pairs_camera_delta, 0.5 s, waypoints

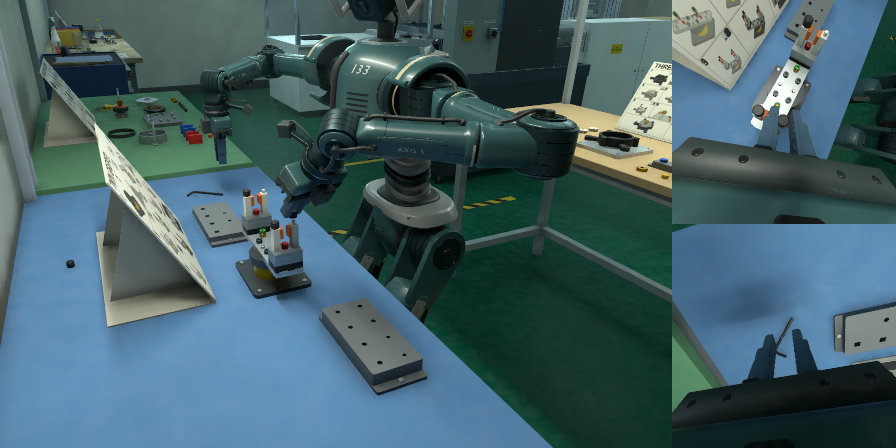R -321 -184 1479, -1 91 41, 43 37 -82, 23. L -80 -28 962, -41 52 75, 75 -28 60, 15. Base. Camera 556, 1 -91 -42

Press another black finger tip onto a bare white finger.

R: position x=+0 y=+0 z=+0 rotation rx=+0.5 ry=-0.1 rz=-0.2 | L: position x=+0 y=+19 z=+10 grip=-15 | base forward=+0 left=+0 turn_left=+0.0
